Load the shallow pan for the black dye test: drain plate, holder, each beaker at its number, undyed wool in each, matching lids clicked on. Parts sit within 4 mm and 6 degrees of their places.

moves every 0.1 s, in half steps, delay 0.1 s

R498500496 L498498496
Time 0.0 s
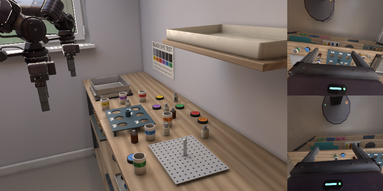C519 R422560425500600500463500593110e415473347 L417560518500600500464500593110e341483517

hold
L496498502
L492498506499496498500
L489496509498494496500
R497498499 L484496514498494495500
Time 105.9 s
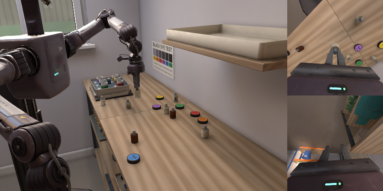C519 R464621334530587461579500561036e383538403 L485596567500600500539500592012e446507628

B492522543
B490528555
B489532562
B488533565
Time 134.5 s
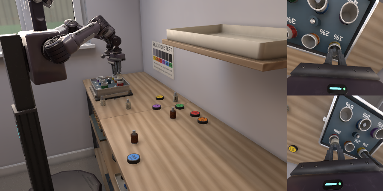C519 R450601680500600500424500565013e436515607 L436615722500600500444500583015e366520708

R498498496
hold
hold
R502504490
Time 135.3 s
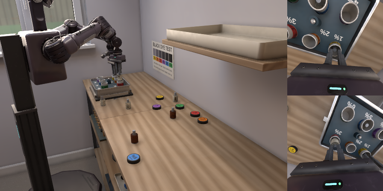C519 R450604679500600500424500565013e438517606 L436615721500600500444500583015e366520708

R499552498
R498554496
R500550496
R498534496
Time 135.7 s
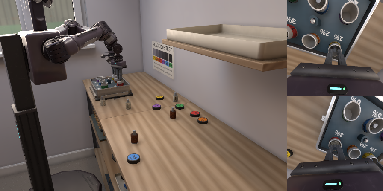C519 R450615679500600500424500565013e439524607 L436615722500600500444500583015e366520708

R498516495
R498504495
hold
hold
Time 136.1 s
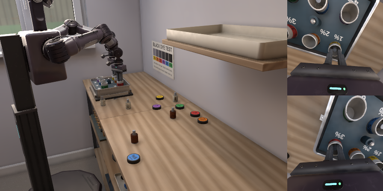C519 R450620679500600500424500565013e439527608 L436615721500600500444500583015e366520708

hold
hold
R498500496500500500510
R498500496500500500503
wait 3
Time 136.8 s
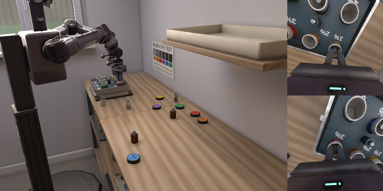C519 R450620679500600500424500565016e439527608 L436615721500600500444500583015e366520708

hold
R500486496
R500466496
R498464495
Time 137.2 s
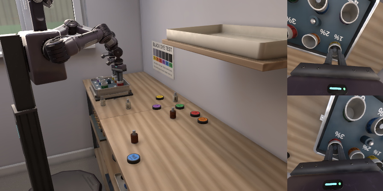C519 R450618680500600500424500565015e439526608 L436615721500600500444500583015e366520708

R498482495
hold
hold
hold
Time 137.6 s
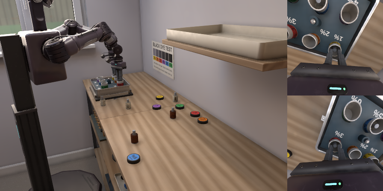C519 R450615679500600500424500565016e439524607 L436615721500600500444500583015e366520708

hold
R499498494
R500498491
R501498493
hold
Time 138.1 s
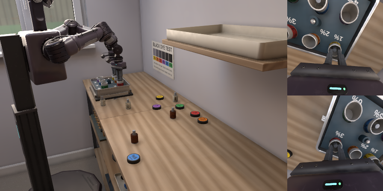C519 R451615679500600500424500565016e439524607 L436615721500600500444500583015e366520708

hold
R499496492500500500521 L499498498500500500521
R503484477
R510470458 L497496493
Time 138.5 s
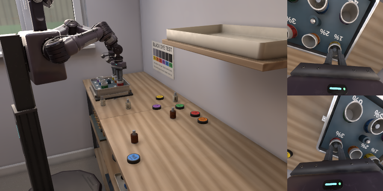C519 R451614678500600500424500565016e440523606 L436615722500600500444500583015e366520708

R517470431 L496482471500506500500
R519480408 L494468448500514500500
R522488400 L490470419500520500500
R522494400 L487480398500522500500
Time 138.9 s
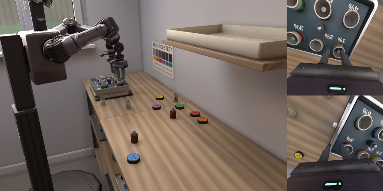C519 R455609662500600500424500565037e450518593 L435611714500600500450501586036e364518708

R521498401500500500500 L484488393501524502500
R521502402 L484494393501526502500
R521508402e524496417 L487498389500524500500e520492486
R523510401e517496417 L487500389500524500500e527492481
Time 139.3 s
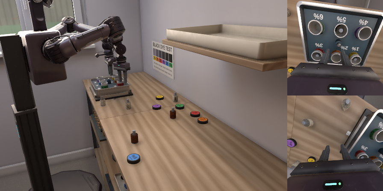C519 R460610640500600501424500565037e460516572 L433609690500600500467500594036e364515708

R523512401e515502416 L485502390500524500500e532496479
R521518402e510508416 L485506390500524500500e538500476
R520524405 L485510390498524501500e544502471
R519528412 L485510390498526501500
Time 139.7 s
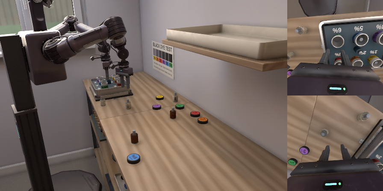C519 R465613619500600501424499565037e463516552 L430610666500600501485499599036e370514703

R514532434 L486512392500526500500
R507534457 L485516395500524500500
R502520481 L486522397498524501500
R498504496 L486526401498524501500e553512443
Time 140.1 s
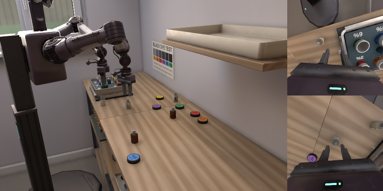C519 R468621606500600500424499565037e464520539 L427613641500600501505499600036e381515695

L488532424499520498500
L490532450499514498500
L494520477500508500500
L498506495
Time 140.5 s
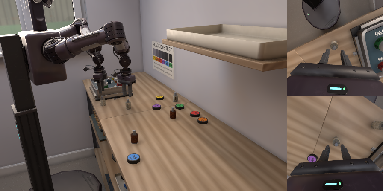C519 R468621606500600500424499565037e464520538 L425620626500600500518500598036e391519684

hold
hold
hold
hold
R499498503
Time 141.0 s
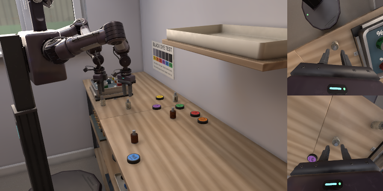C519 R468621606500600500424500565037e464520538 L425621626500600501519500598036e392519683

R498498505
hold
hold
hold
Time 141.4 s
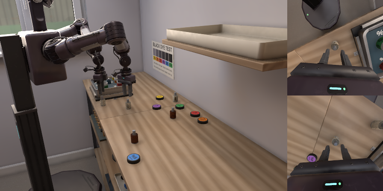C519 R469621606500600500424500565037e464520539 L425621626500600500519500598036e392519683

L497512499
L497526499499500498500
L497530499
L498526501
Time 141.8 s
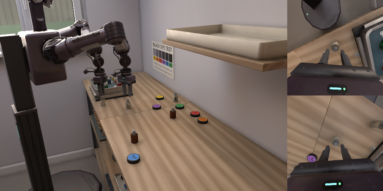C519 R469621606500600500424500565037e464520539 L425624626500600500519500598036e392521683

L496520502
L497512499
L497504499
hold
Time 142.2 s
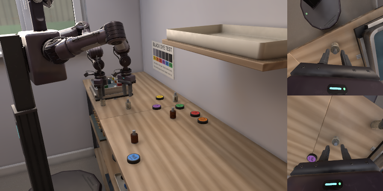C519 R469621606500600500424500565037e464520539 L426628626500600500519500598036e394524683

L496500502
hold
hold
hold
L498498501
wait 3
L496498502500500500464
hold
L498500501
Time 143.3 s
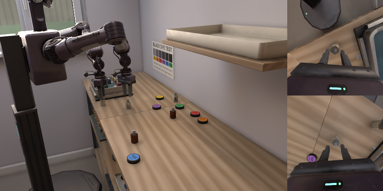C519 R469621606500600500424500565037e464520539 L425628626500600500519500598036e393524683

hold
hold
hold
hold
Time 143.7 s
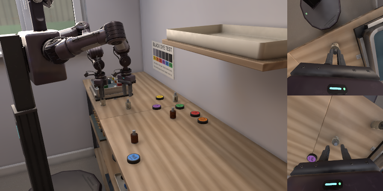C519 R469621606500600500424500565037e464520539 L426629626500600500519500598012e393524683

hold
L496492500
L496480500
L497460508500496500500e488474508
L496434520500492500500e476460520
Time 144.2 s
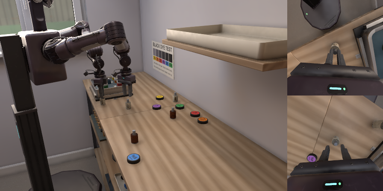C519 R469621606500600500424500565037e464520539 L425626626500600500518500598012e393523683

L491420537500488500500e461456535
L485422559498484501500e445458549
L481432579498484501500
L479444589500484500500
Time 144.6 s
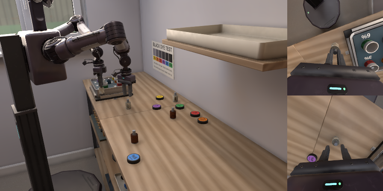C519 R468621606500600500424500565037e464520539 L424609636500600499508501600012e384514691

L480456595501484502500e428476548
L480464597501484502500e425464534
L479468599502484499500e425472532
L478472600502484499500e427490533
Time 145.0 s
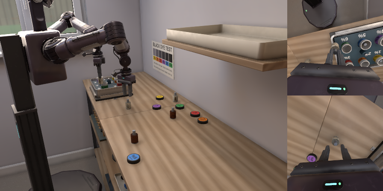C519 R469621607500600500424500565037e464520539 L420600658500600499496501600012e367507702

L477480603500484500500e433502531
L477486605500484500500e437506526
L477490605501484502500
R497500499 L477494603503484501500
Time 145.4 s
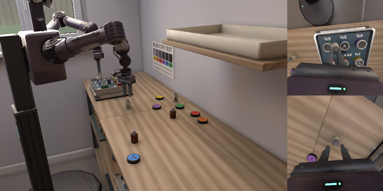C519 R468621607500600500424500565037e464520539 L415596681500600499483501599012e350506709

L478498602502484499500
L478506602502484499500e466514511
L481516588500486500500e477512508
L486526566500490500500
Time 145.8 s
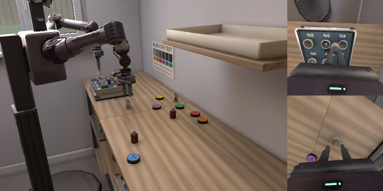C519 R468621607500600500424500565037e464520539 L411596702500600499473501596012e339510713

L491526539503492501500
L496514515
L498504501
hold
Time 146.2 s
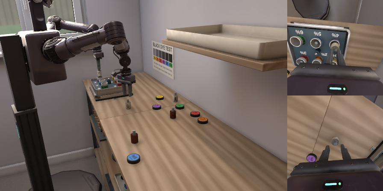C519 R468621607500600500424500565037e464520539 L409601712500600500467500594012e337512714

hold
hold
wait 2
L500498496
L499498494
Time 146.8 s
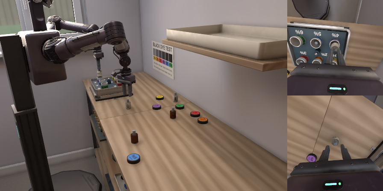C519 R468621607500600500424500565037e464520539 L409601712500600500467500594012e337512714

hold
hold
hold
R497512499 L499502498
R496526500499502498500 L499508498
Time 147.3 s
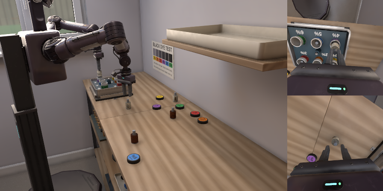C519 R468621607500600500424500565037e464520539 L409601711500600500467500594012e337512714

R496530500 L499522498
R497526499 L499536498
R499520498 L497546499
R499512498 L497550499
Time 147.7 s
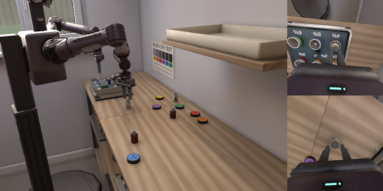C519 R468627607500600500425501566037e465523541 L409606711500600500467500594012e338514715

L497552499
R497500499 L498550496
L499534498
L499516498e504518505
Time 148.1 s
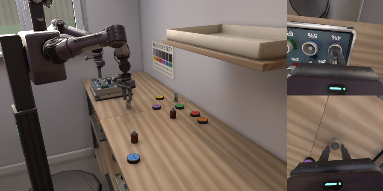C519 R468629607501600500425501566037e465524541 L409618711500600500467500594012e341520716

hold
hold
hold
hold
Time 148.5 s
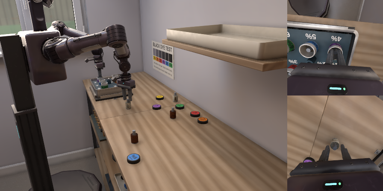C519 R468629607500600500425500566037e465524541 L409620711500600500467500594012e341522717

hold
hold
R500498496
hold
R499500498
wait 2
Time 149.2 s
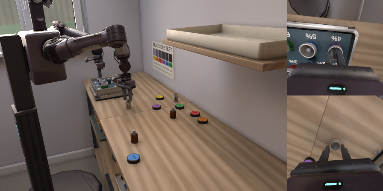C519 R468629607500600500425500566037e465524541 L409620711500600500467500594012e341522717

R499498498500500500464 L497500499500500500510
L497498499500500500503
hold
L499498498
hold
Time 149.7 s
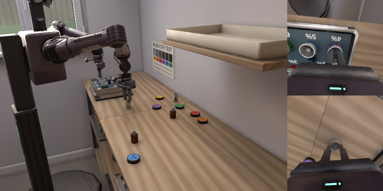C519 R468629607500600500425500566021e465524541 L409620711500600500467500594012e341522717

hold
hold
hold
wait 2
L499486498
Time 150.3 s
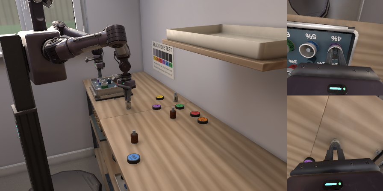C519 R468629607500600500425500566012e465524541 L409620711500600500467500594015e341522717

L499466498
L497466497
L497482497
hold
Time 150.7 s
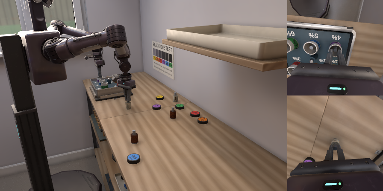C519 R468629607500600500425500566012e465524541 L409615711500600500467500594015e339520717

hold
hold
R497488499 L515486500
R496474502e497484503 L536472501
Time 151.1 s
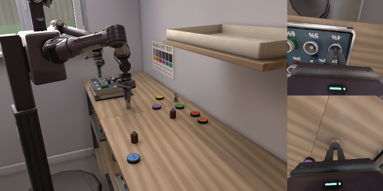C519 R468629607500600500425500566012e465524541 L409615711500600500467500594015e339520717

R485458516500496500500e496474515 L561472503
R472446535500492500500e496472530 L579480506
R459444556500492500500e496474550 L589486508
R449448572500492500500e495474566 L589488508
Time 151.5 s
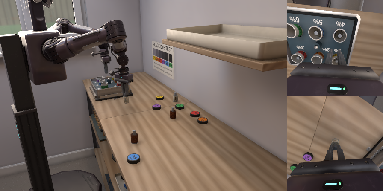C519 R464618612501600500422500563012e464519544 L424609713500600500467500594015e351517714

R444452576500492500500e492476574 L571494505501500497500
R442456579501490502500e487480578 L547496503
R440460580500490500500e483484583 L522496501
R440462580500490500500e478486582
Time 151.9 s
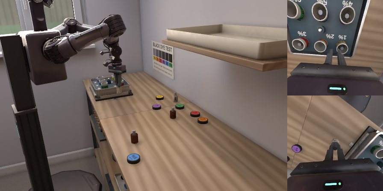C519 R452609630500600500418500557012e462514559 L439608714500600500467500594015e366518707

R440466580500490500500e474486582
R441470582500492500500e467488583
R441474582503492501500e460492582
R441476582503490501500
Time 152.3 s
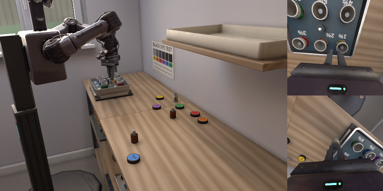C519 R438601649500600499414501552012e456510578 L439608714501600500467500594015e367517707

R441480582502490499500
R443490577500492500500
R455506560500494500500
R470516540502494499500
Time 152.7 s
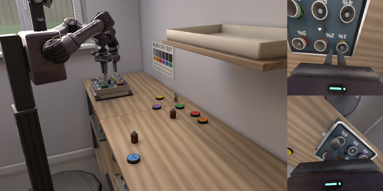C519 R426599667500600499411500546012e445510595 L439608714501600500467500594015e367518707

R488514517
R497508499
hold
hold
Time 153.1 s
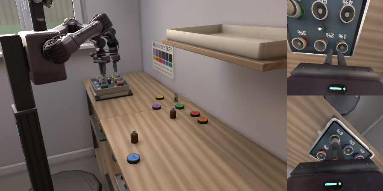C519 R423602670501600500410501544012e441512601 L439608714501600500467500594015e367518707

R499498498
hold
hold
R500502491
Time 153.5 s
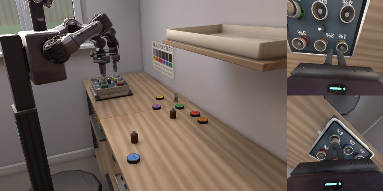C519 R423601671501600500410501544012e441512601 L439608714501600500467500594015e367518707

R501508488
R500520491e502508504
R500534496e500514509
R499546498
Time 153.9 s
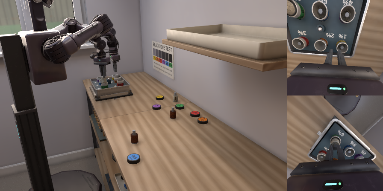C519 R423605669501600500410501544012e442513600 L439608714501600500467500594015e367518707

R499552498
R498554496
R498550496
R498534496
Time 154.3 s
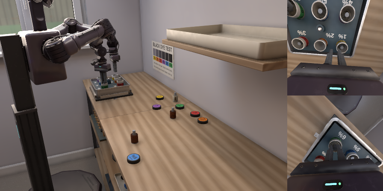C519 R423617670501600500410501544012e443519602 L439608714501600500467500594015e367518707

R498516496
R498504496
hold
hold
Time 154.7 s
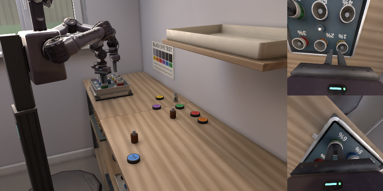C519 R423620670501600500410501544012e443522603 L439608714501600500467500594015e367518707

R499500498501500502510
R499500498500500500503
R498500496500500500500
hold
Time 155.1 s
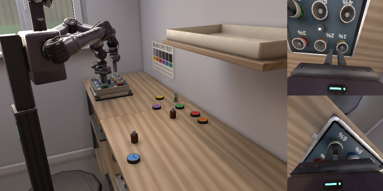C519 R423620670501600500410501544013e443522603 L439608714501600500467500594015e367518707

hold
hold
R499494498
R499476498
R498462496
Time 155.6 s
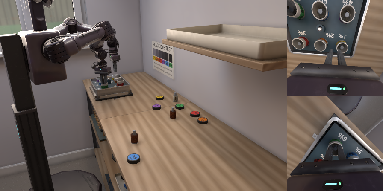C519 R423621669500600500410500544015e443522603 L439608714501600500467500594015e367518707

R500472496e495482498
hold
hold
hold
